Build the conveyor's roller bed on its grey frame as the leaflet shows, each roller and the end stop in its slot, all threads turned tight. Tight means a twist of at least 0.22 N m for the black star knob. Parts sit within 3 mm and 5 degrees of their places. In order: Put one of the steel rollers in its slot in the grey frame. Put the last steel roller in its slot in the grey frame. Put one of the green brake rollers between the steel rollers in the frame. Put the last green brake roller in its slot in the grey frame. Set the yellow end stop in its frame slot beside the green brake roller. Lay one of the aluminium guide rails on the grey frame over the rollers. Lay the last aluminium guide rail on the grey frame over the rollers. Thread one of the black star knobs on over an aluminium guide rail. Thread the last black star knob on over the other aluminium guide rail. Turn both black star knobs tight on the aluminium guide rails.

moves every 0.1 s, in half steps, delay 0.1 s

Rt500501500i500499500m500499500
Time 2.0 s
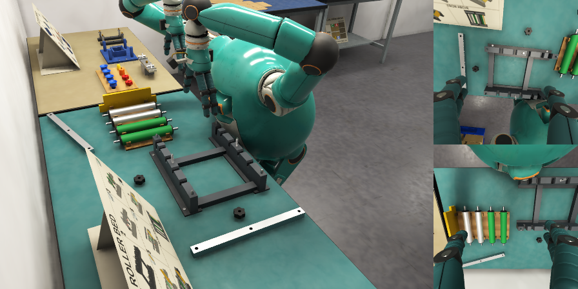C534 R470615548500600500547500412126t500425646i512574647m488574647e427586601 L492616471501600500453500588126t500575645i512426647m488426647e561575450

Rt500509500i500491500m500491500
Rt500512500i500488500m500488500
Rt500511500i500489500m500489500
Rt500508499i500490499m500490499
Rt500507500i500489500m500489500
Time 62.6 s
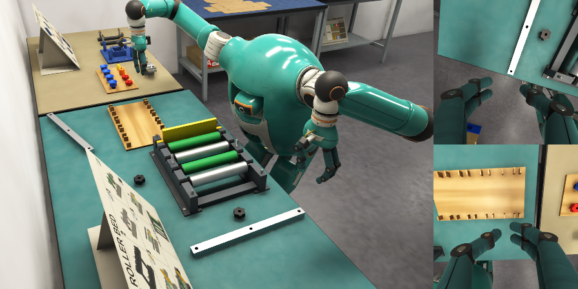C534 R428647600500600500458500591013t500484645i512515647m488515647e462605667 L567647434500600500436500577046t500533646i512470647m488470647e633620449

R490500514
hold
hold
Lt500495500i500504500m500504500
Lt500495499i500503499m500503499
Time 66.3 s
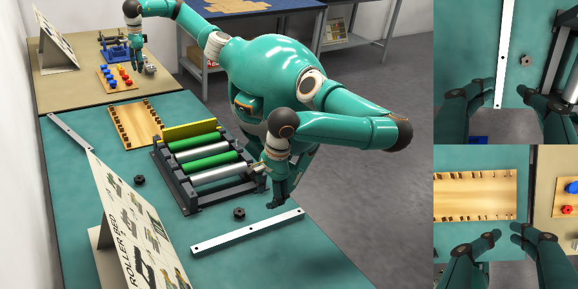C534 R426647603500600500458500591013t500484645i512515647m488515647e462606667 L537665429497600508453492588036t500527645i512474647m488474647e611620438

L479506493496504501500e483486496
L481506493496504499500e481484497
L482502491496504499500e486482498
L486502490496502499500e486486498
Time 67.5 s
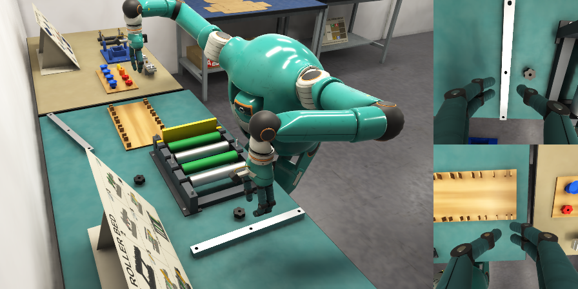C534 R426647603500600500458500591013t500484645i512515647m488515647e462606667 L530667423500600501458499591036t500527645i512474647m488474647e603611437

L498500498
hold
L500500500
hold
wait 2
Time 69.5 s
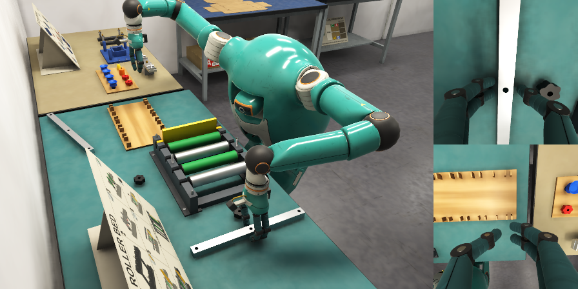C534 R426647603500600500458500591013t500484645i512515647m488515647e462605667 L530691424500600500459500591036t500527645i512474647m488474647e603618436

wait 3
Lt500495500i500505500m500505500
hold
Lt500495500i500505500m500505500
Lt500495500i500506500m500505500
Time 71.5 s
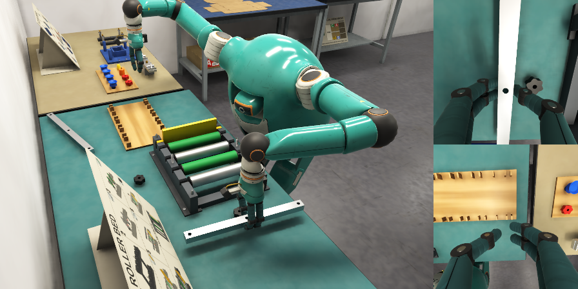C534 R426647603500600500458500591013t500484645i512515647m488515647e462605667 L524680427500600500471500596018t500518644i512483646m488483646e599615436

L453444525500536500500
L452446528500536500500
L450446528500536500500
L450446528500536500500
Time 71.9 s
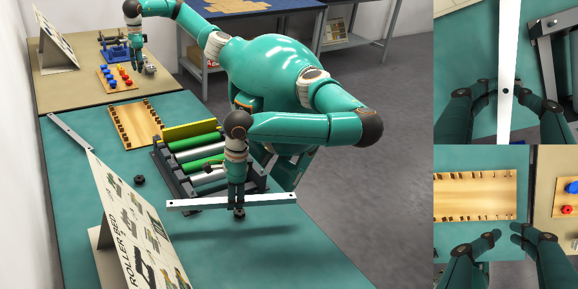C534 R426647603500600500458500591013t500484645i512515647m488515647e462605667 L515669432500600500494500600018t500518644i512483646m488483646e591614435

L452446528500534500500
L454448531500534500500
L455452535498536500500
L454464541498536500500
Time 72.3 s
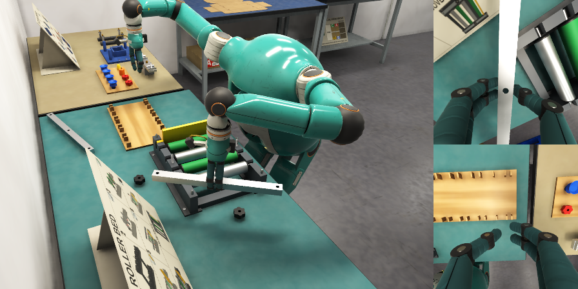C534 R426647603500600500458500591013t500484645i512515647m488515647e462605667 L503657439500600500525500597018t500518644i512483646m488483646e577612435

L453476548500536500500e447488508
L453486554500536500500e449488510
L456492559500534500500
L461496564500534500500
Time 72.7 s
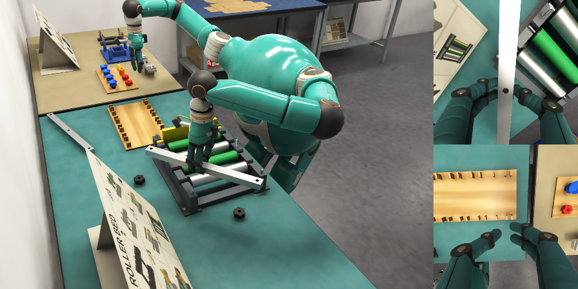C534 R426647603500600500458500591013t500484645i512515647m488515647e462606667 L493654451500600500550500587018t500518644i512483646m488483646e565610437

L463498566500536500500
L468500568500536500500
L472502569500536502500
L476508570500534502500
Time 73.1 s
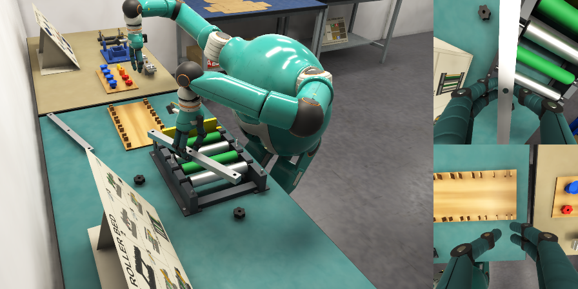C534 R426647603500600500458500591013t500484645i512515647m488515647e462606667 L486654466500600499572500569018t500518644i512483646m488483646e554611441

L478514570500534500500
L482518567502534500500
L485518561502530500500
L489514546500524500500
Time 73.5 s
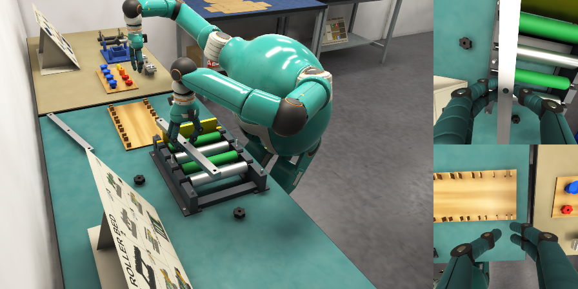C534 R426647603500600500458500591013t500484645i512515647m488515647e462606667 L482658480500600500587500549018t500518644i512483646m488483646e546614444

L492510529500516500500
L496504517500508502500
hold
hold
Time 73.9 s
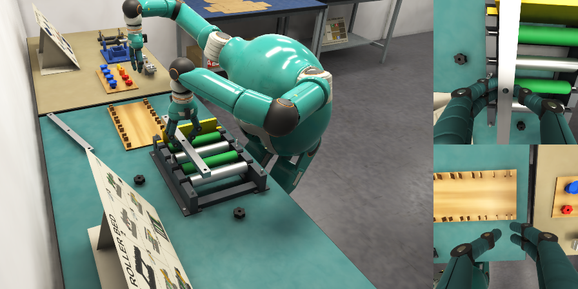C534 R426647603500600500458500591013t500484645i512515647m488515647e462606667 L480660485499600500591501542018t500518644i512483646m488483646e543615445

hold
L500498500
hold
hold
L493500497
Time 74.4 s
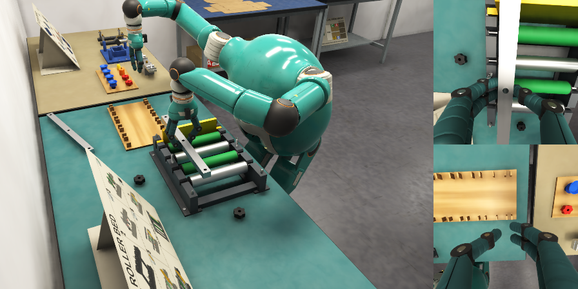C534 R426647603500600500458500591013t500484645i512515647m488515647e462606667 L480660485499600500591501542018t500518644i512483646m488483646e543615445

L485504494
L474508488
L467512485
L468512487
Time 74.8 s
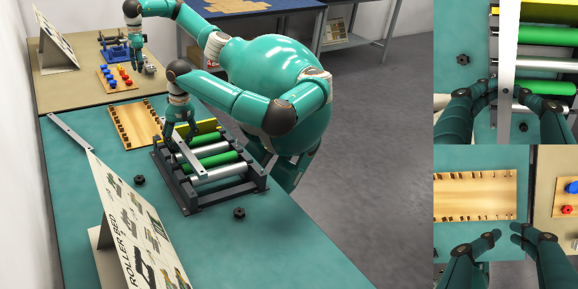C534 R426647603500600500458500591013t500484645i512515647m488515647e462606667 L476662483500600500591500542018t500518644i512483646m488483646e540616447

L474512490
L485510494500502502500
L495510497
L500510498
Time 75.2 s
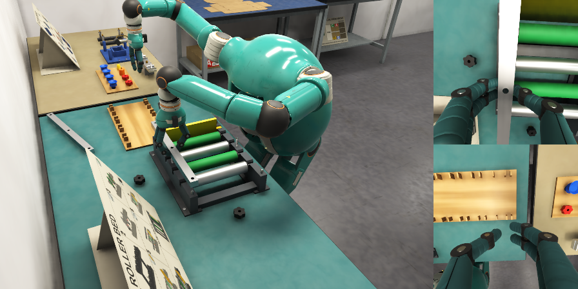C534 R426647603500600500458500591013t500484645i512515647m488515647e462606667 L472665481499600501591500542018t500518644i512483646m488483646e538617448

L502508500e500498500
L500506502e502496500
L500502502
hold
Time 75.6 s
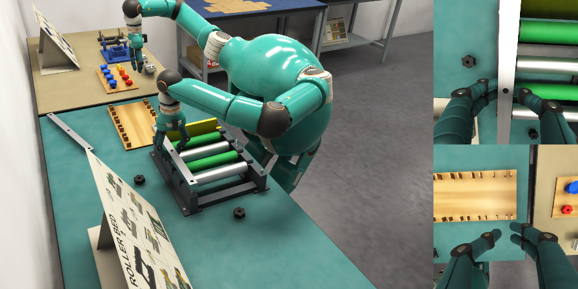C534 R426647603500600500458500591013t500484645i512515647m488515647e462605667 L471667481499600500591501542018t500518644i512483646m488483646e539618448

hold
hold
L500500500
L500504500
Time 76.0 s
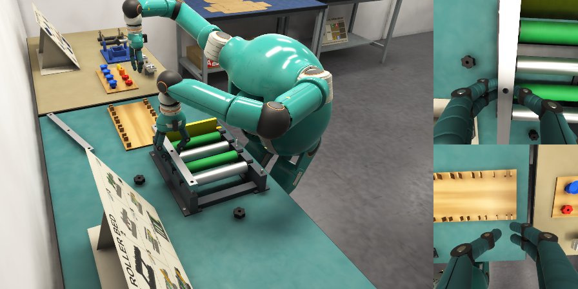C534 R426647603500600500458500591013t500484645i512515647m488515647e462605667 L472668481499600500591501542018t500518644i512483646m488483646e539618448

L500512500
L500518500
L500522500
L500520500
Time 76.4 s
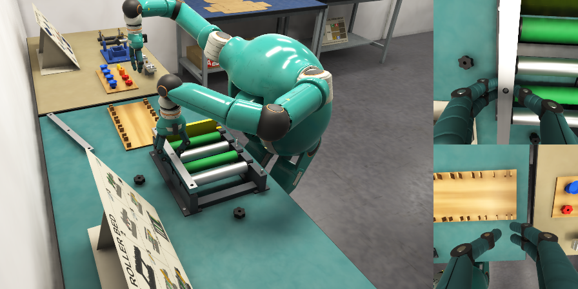C534 R426647603500600500458500591013t500484645i512515647m488515647e462605667 L472671481499600500591501542018t500518644i512483646m488483646e539620447

L500512500
L502506500
L502502500
L500500500
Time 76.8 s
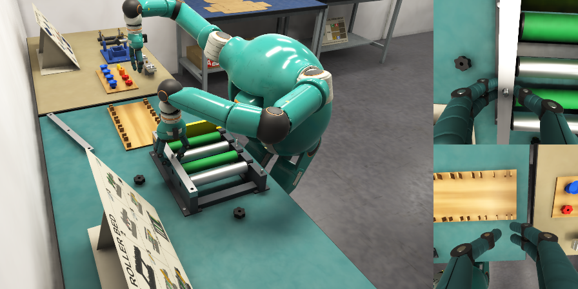C534 R426647603500600500458500591013t500484645i512515647m488515647e462605667 L472674481499600500591501542018t500518644i512483646m488483646e539621447

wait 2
L500502500t500485494i500513495m500513495
Lt500501500i500501500m500501500
L500502500500498498500t500501500i500499500m500499500
Lt500502500i500497500m500497500
L500502500500500500500t500503500i500496500m500496500
Lt500503500i500496500
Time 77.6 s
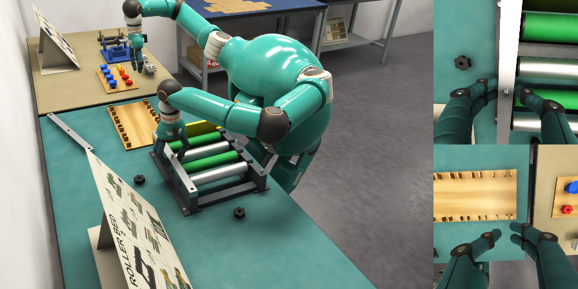C534 R426647603500600500458500591013t500484645i512515647m488515647e462605667 L472674481499600500591500542023t500520645i512480647m488480647e539622447

Lt500503500
Li500498500m500498500
L500492500m500498500
L502482500t500501501i500499500
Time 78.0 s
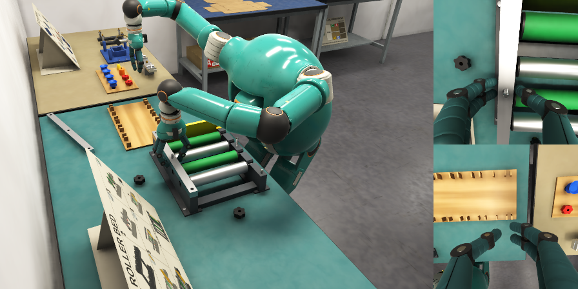C534 R426647603500600500458500591013t500484645i512515647m488515647e462605667 L472674481499600500591501542029t500524645i512477647m488478647e539621447

L500464500
L500450502
L500440500t500501500
L500442500
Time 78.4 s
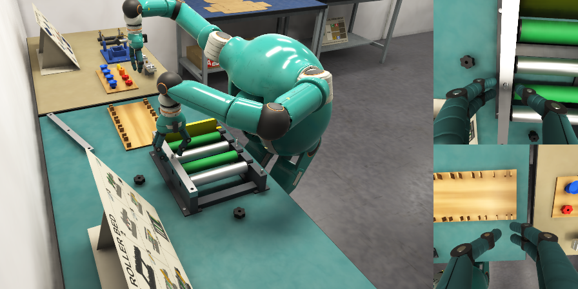C534 R426647603500600500458500591013t500484645i512515647m488515647e462605667 L472666481499600500591501542031t500524646i512476647m488476647e539616448

L500456500
L500474502
L500488500
L500496500
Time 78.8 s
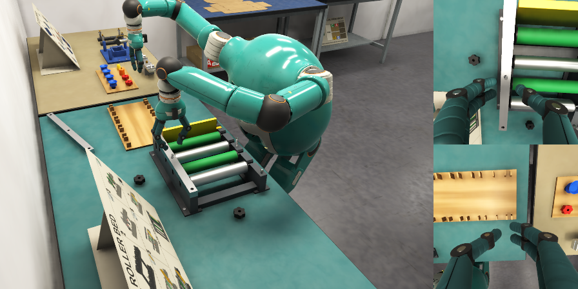C534 R426647603500600500458500591013t500484645i512515647m488515647e462605667 L472657481499600500591501542032t500525646i512476647m488476647e538613449

hold
hold
B500499503
B498495514
B495490529
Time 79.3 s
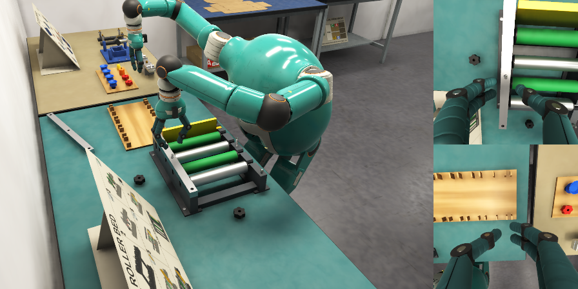C534 R426647602500600500457500590013t500484645i512515647m488515647e460605666 L472657480499600500590501543032t500525646i512476647m488476647e540613449

B492486543
B490482554
B489479563
B489477569
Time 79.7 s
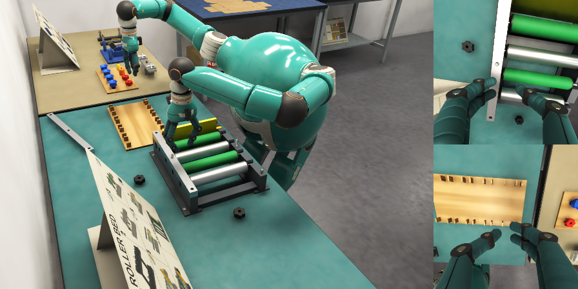C534 R422647592500600500447500585013t500484645i512515647m488515647e450605660 L482657477499600500585501553032t500525646i512476647m488476647e552613453

B488476571
B488477569
B489479565
B491481557
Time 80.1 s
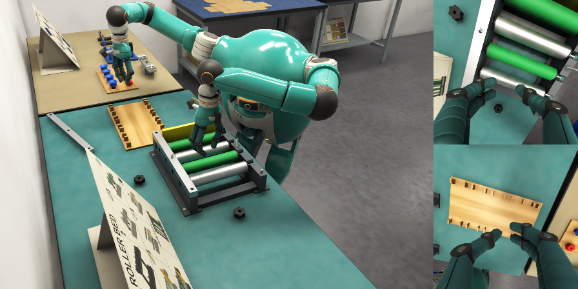C534 R418647573500600500430500571013t500484645i512515647m488515647e431605645 L501657473499600500571501570032t500525646i512476647m488476647e575613465

B493485546
B495490533
B497494518
hold
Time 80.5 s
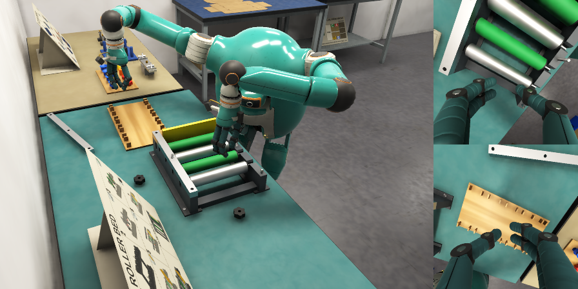C534 R417647560500600500420500560013t500484645i512515647m488515647e420605633 L515657473499600500561501580032t500525646i512476647m488476647e589613475

hold
hold
hold
hold
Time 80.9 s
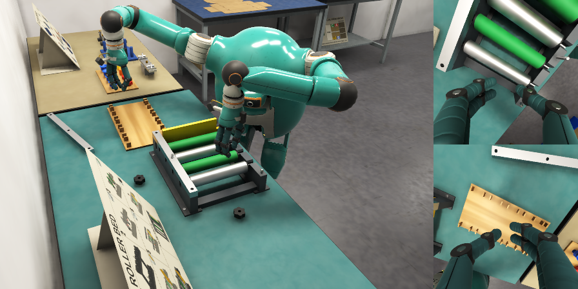C534 R418647559500600500420500560013t500484645i512515647m488515647e419605632 L516657473499600500560501580032t500525646i512476647m488476647e590613476

R496502499500504500500t500497500i500504500m500503500
R490506498500510500500t500489500i500511500m500511500
R479510497500518500500i500511500
R471514494500526500500t500492500
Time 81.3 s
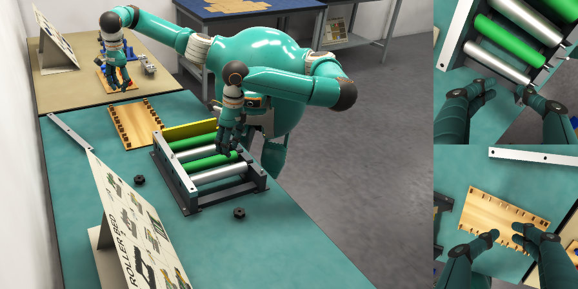C534 R415648558500600500425500566029t500476645i512522647m488522647e419605632 L516657473499600500560501580032t500525646i512476647m488476647e590613476

R467518493500534500500
R462520492500536500500
R460520492500536500500
R460520492500538502500
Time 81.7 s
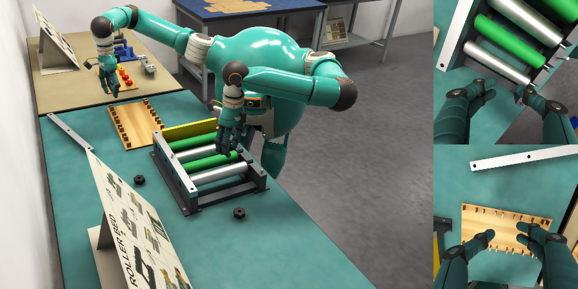C534 R407653556501600500444500583036t500473645i512526647m488526647e418605630 L516657473499600500560501580032t500525646i512476647m488476647e590613476

R460520492498538502500
R462520492500536500500
R462520492500536500500
R460522492500538502500
